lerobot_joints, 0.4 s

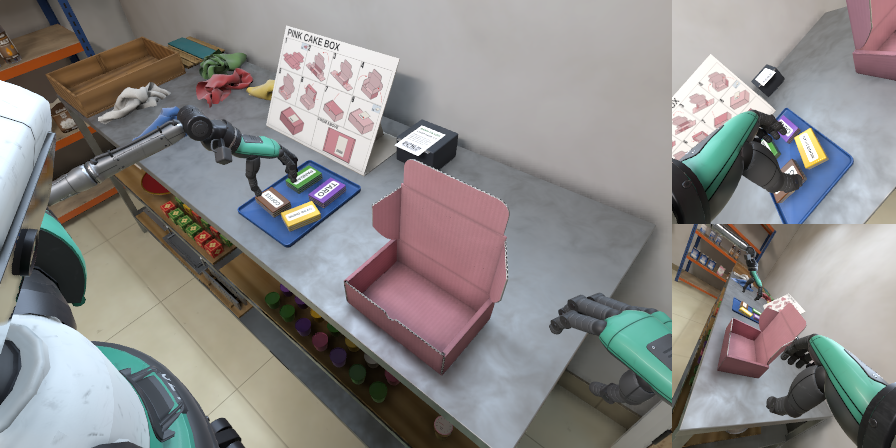R joints 22 61 -9 99 115 -67 -59, 480 -260 1015, 17 39 -90, 35 83 43, 62, tips 15 8 124, 21 85 125, 4 86 126, -12 86 121, -28 88 110. L joints 13 67 -8 100 73 -56 -7, 509 392 927, 4 -3 -100, -95 31 -5, 68, tips 15 -6 125, 21 -88 126, 4 -88 125, -12 -89 121, -28 -91 109. Torso joints 288. Base. Camera 136 -258 1510, 45 55 -71, 70 -70 -10
{"right_j1.pos": 22.0, "right_j2.pos": 60.8, "right_j3.pos": -8.5, "right_j4.pos": 99.4, "right_j5.pos": 114.8, "right_j6.pos": -67.2, "right_j7.pos": -58.8, "right_grip.pos": 65, "right_thumb_x.pos": 14.9, "right_thumb_y.pos": 8.0, "right_thumb_z.pos": 124.3, "right_index_x.pos": 21.2, "right_index_y.pos": 85.3, "right_index_z.pos": 125.3, "right_middle_x.pos": 4.1, "right_middle_y.pos": 85.7, "right_middle_z.pos": 125.5, "right_ring_x.pos": -12.5, "right_ring_y.pos": 86.1, "right_ring_z.pos": 121.4, "right_little_x.pos": -28.0, "right_little_y.pos": 87.8, "right_little_z.pos": 109.6, "left_j1.pos": 13.4, "left_j2.pos": 66.6, "left_j3.pos": -7.7, "left_j4.pos": 100.0, "left_j5.pos": 72.8, "left_j6.pos": -56.0, "left_j7.pos": -6.9, "left_grip.pos": 70, "left_thumb_x.pos": 14.9, "left_thumb_y.pos": -5.5, "left_thumb_z.pos": 124.7, "left_index_x.pos": 20.9, "left_index_y.pos": -88.0, "left_index_z.pos": 125.7, "left_middle_x.pos": 4.2, "left_middle_y.pos": -88.4, "left_middle_z.pos": 125.4, "left_ring_x.pos": -12.1, "left_ring_y.pos": -89.3, "left_ring_z.pos": 121.4, "left_little_x.pos": -28.0, "left_little_y.pos": -90.9, "left_little_z.pos": 108.6, "t1.pos": 288.4, "forward.pos": 0.0, "left.pos": 0.0, "turn_left.pos": 0.0}

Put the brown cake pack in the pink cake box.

{"right_j1.pos": 22.0, "right_j2.pos": 60.9, "right_j3.pos": -8.5, "right_j4.pos": 99.4, "right_j5.pos": 114.8, "right_j6.pos": -67.2, "right_j7.pos": -58.8, "right_grip.pos": 65, "right_thumb_x.pos": 14.9, "right_thumb_y.pos": 7.8, "right_thumb_z.pos": 124.3, "right_index_x.pos": 21.2, "right_index_y.pos": 85.7, "right_index_z.pos": 125.3, "right_middle_x.pos": 4.2, "right_middle_y.pos": 85.8, "right_middle_z.pos": 125.5, "right_ring_x.pos": -12.4, "right_ring_y.pos": 86.2, "right_ring_z.pos": 121.4, "right_little_x.pos": -27.7, "right_little_y.pos": 87.1, "right_little_z.pos": 109.5, "left_j1.pos": 18.6, "left_j2.pos": 64.1, "left_j3.pos": -11.5, "left_j4.pos": 91.1, "left_j5.pos": 64.5, "left_j6.pos": -57.3, "left_j7.pos": 0.3, "left_grip.pos": 70, "left_thumb_x.pos": 15.0, "left_thumb_y.pos": -5.2, "left_thumb_z.pos": 124.7, "left_index_x.pos": 20.9, "left_index_y.pos": -88.2, "left_index_z.pos": 125.7, "left_middle_x.pos": 4.2, "left_middle_y.pos": -88.6, "left_middle_z.pos": 125.4, "left_ring_x.pos": -12.1, "left_ring_y.pos": -89.4, "left_ring_z.pos": 121.4, "left_little_x.pos": -28.0, "left_little_y.pos": -91.0, "left_little_z.pos": 108.5, "t1.pos": 288.4, "forward.pos": 0.0, "left.pos": -0.1, "turn_left.pos": 0.0}
